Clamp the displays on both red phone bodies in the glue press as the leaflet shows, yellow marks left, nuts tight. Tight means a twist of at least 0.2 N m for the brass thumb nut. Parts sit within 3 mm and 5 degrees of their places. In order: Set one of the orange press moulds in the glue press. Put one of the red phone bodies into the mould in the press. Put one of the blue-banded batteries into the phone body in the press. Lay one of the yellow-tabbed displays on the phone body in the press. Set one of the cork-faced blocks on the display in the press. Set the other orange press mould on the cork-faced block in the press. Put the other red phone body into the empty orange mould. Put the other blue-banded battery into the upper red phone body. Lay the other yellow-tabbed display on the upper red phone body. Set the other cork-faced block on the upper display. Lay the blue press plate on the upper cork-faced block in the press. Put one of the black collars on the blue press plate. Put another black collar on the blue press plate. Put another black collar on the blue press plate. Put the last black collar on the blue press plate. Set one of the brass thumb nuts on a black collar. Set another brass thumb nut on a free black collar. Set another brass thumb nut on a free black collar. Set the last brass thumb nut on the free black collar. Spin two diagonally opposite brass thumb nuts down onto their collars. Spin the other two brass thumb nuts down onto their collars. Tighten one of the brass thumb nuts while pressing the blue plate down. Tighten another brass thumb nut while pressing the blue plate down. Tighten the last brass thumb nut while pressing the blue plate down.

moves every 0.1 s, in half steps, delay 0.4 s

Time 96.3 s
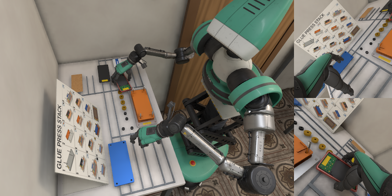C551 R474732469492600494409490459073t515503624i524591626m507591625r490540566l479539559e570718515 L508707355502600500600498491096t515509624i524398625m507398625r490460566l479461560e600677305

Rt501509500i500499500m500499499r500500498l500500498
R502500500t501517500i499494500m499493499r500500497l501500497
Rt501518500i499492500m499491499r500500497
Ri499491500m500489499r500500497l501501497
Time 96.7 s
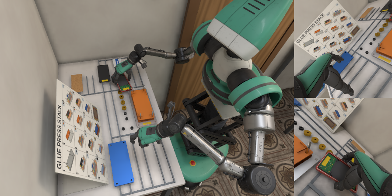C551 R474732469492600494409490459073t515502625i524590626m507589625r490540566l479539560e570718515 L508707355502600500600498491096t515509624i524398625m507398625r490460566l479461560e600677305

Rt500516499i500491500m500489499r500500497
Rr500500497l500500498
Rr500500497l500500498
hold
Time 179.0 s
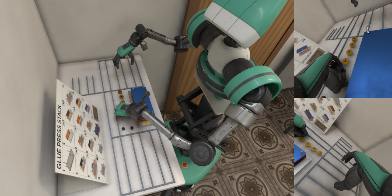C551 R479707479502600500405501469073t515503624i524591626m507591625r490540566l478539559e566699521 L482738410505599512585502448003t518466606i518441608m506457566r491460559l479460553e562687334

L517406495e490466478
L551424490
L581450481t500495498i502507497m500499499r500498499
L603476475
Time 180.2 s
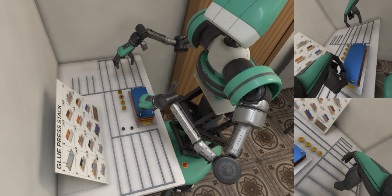C551 R479707479502600500405501469073t515503624i524591626m507591625r490540566l478539559e566699521 L513710402504599512585503447003t518466606i520441608m506455562r490457556l478459551e579678314

hold
L500500500
L498504498
L497508495
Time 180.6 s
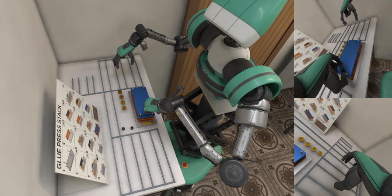C551 R479707479502600500405501469073t515503624i524591626m507591625r490540566l478539559e566699521 L517715402505599512585502447003t518466606i520441608m506455562r490457556l478459551e583678312

L497510495
L499510496
L500510498
L500510500
L500510500
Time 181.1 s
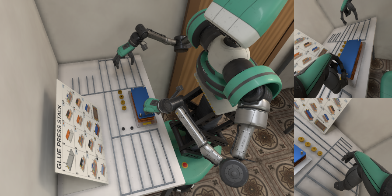C551 R479707479502600500405501469073t515503624i524591626m507591625r490540566l478539559e566699521 L517716401505599512585502447003t518466606i520441608m506455562r490457556l478459551e583678312

L500510500
L500512500
L500512500
L500512500
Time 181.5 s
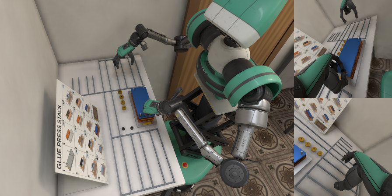C551 R479707479502600500405501469073t515503624i524591626m507591625r490540566l478539559e566699521 L517718401505599512585502447003t518466606i520441608m506455562r490457556l478459551e584679312

L500512500
L500510500
L500510500
hold
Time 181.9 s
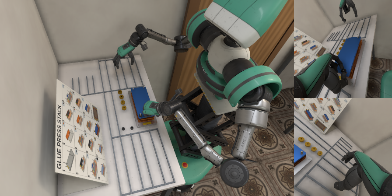C551 R479707479502600500405501469073t515503624i524591626m507591625r490540566l478539559e566699521 L517720401505599512585502447003t518466606i520441608m506455562r490457556l478459551e584680313

hold
hold
Lt500497498i500503498
Lt500500499i500501500
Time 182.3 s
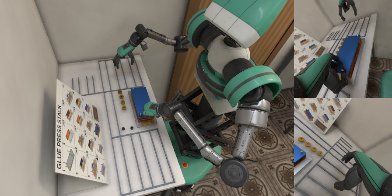C551 R479707479502600500405501469073t515503624i524591626m507591625r490540566l478539559e566699521 L517723401505599512585502447003t518466606i520441608m506455562r490457556l478459551e585680313

Lt500501500i500499500
Lt500502500i500498500
Lt500503501i500498500
Lt500503500i500497500
Lt500503500
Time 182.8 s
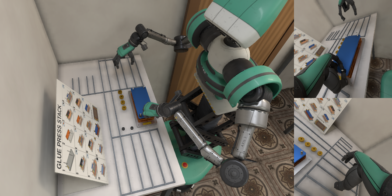C551 R479707479502600500405501469073t515503624i524591626m507591625r490540566l478539559e566699521 L517723401505599512585502447004t518467606i519441608m506455562r490457556l478459551e585680313

Lt500501500i499497500m500501505r500502504l500500503
Li499499499m500502507r500501504l500501503
Li499499499m500501509r500502507l501502506
Lt499499500m500500506l500501504
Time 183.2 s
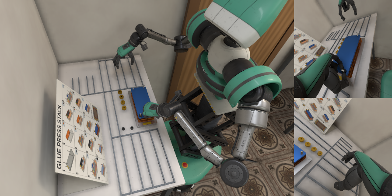C551 R479707479502600500405501469073t515503624i524591626m507591625r490540566l478539559e566699521 L517723401505599512585502447007t518469606i519439608m506455562r490457556l478459551e585680313

Li499500500m500500505r500500504l500500503
Lm500500503r500500502l500500502
L500490500t500501500i499499500r500500502
L500474500i500499500
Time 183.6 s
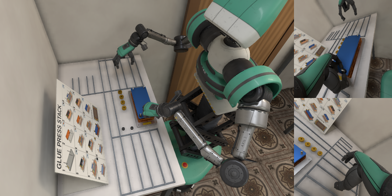C551 R479707479502600500405501469073t515503624i524591626m507591625r490540566l478539559e566699521 L517723401505599512585502447009t518471606i518436608m506457569r490459560l478460554e585680313

L495454497r500500502l500500501
L485436491500496502500e479476492
L465440481495490503500
L437466467491482502500l501501501
